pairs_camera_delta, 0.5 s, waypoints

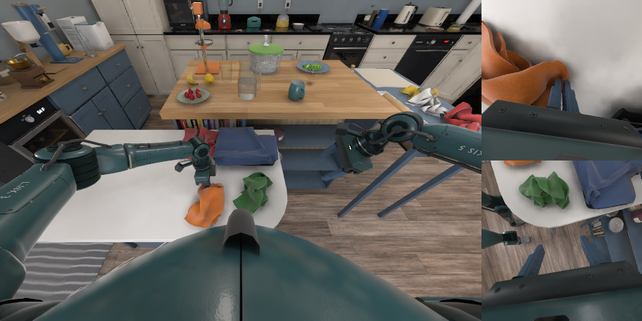R 270 19 521, -41 45 79, 7 -85 52, 70. L -141 106 686, 1 72 70, 0 -70 72, 5. Base. Head 0 49. Camera 1401, 0 -66 -75

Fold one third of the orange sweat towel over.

R: position x=+0 y=+0 z=+0 | L: position x=-1 y=-15 z=-25 rotation rx=+1.3 ry=+0.0 rz=+0.1 grip=+2 | base forward=+0 left=+0 turn_left=+0.0
